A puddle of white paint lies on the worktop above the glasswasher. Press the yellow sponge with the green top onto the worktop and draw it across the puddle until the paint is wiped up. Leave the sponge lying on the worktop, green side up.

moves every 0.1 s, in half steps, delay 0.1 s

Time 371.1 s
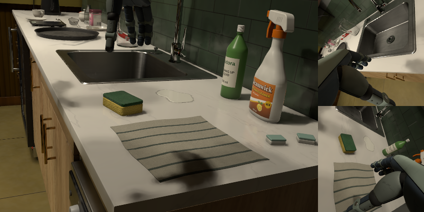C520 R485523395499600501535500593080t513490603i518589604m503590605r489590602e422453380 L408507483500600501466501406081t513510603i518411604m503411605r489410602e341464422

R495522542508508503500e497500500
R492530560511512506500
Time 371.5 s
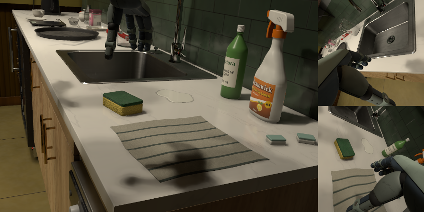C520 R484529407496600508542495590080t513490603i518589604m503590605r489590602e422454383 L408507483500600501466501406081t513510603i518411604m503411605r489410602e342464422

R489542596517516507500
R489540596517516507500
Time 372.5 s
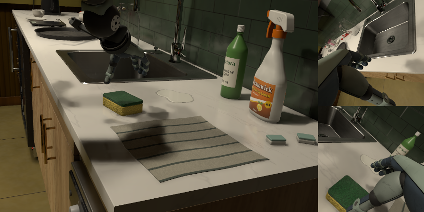C520 R480554455488592538568480570080t513490603i518589604m503590605r489590602e421472408 L408507483500600501466501406081t513510603i518411604m503411605r489410602e341464422

R497526508505506503500
R497510500
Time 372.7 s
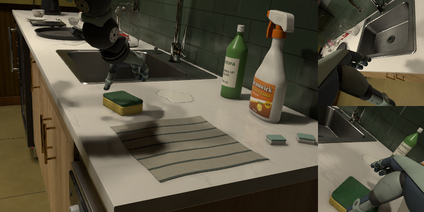C520 R480557456487591540570480568080t513490603i518589604m503590605r489590602e422474409 L409507483500600501466501406081t513510603i518411604m503411605r489410602e341464422

hold
hold
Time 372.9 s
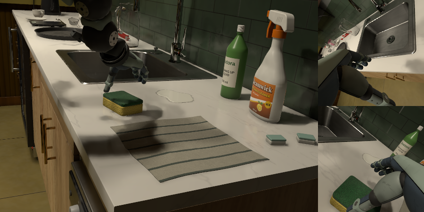C520 R480558456488591540571479568080t513490603i518589604m503590605r489590602e422474409 L408507483500600501466501406081t513510603i518411604m503411605r489410602e341463422

hold
hold
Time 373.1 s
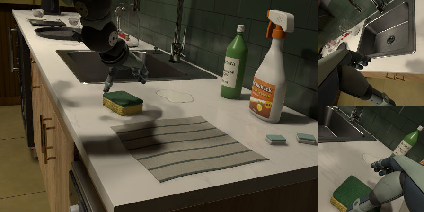C520 R480558456488591540571479568080t513490603i518589604m503590605r489590602e422474409 L408507483500600501466501406081t513510603i518411604m503411605r489410602e341464422

hold
R497496497
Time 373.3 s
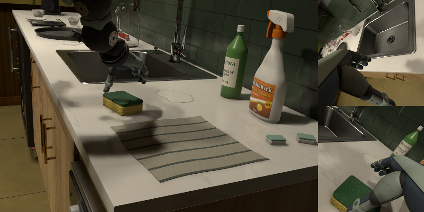C520 R480558456488591540571479568080t513490603i518589604m503590605r489590602e422474409 L408507483500600501466501406081t513510603i518411604m503411605r489410602e341464422

hold
R496496498
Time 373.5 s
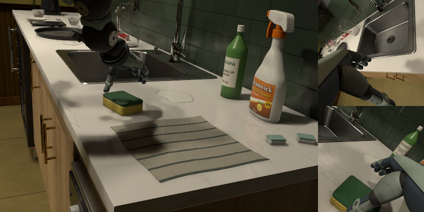C520 R480558456488591540571479568080t513490603i518589604m503590605r489590602e422474409 L408507483500600501466501406081t513510603i518411604m503411605r489410602e341464422

hold
hold
